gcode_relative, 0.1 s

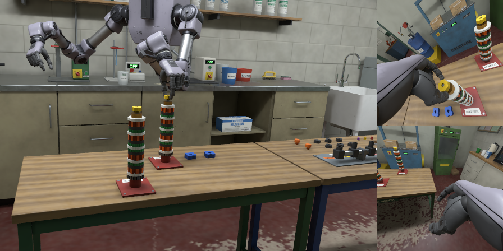R 483 -317 323, -18 42 -89, 95 31 -5, 40, tips 15 9 124, 24 84 126, 5 43 74, -11 40 66, -27 38 59. L 500 393 282, 0 0 -100, -37 -93 0, 19, tips 15 -22 124, 22 -69 126, 5 -43 74, -11 -40 66, -27 -38 59. Base. Camera 1645 1095 493, -86 -46 -24, -48 88 6

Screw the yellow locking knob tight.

T1 G91 G1 X0.0 Y0.0 Z0.0 A0.0 B0.0 C0.0 S39.5
T2 G91 G1 X0.0 Y0.0 Z0.0 A0.0 B-0.1 C-1.2 S13.2
T2 M100 (thumb) 0.5 -1.0 0.0
T2 M100 (index) 0.8 1.9 0.0
